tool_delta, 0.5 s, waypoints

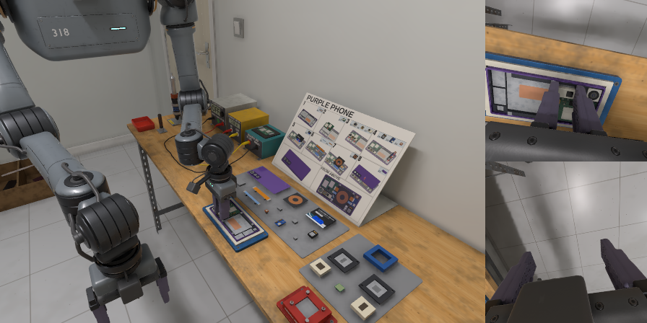R -198 504 318, 0 100 0, -85 0 -53, 94. L -65 568 655, 0 100 0, -54 0 84, 22. Base. Camera 603, 0 52 86, 100 1 0

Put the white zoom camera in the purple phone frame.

R500500500 L500499503500500500496 B500500500
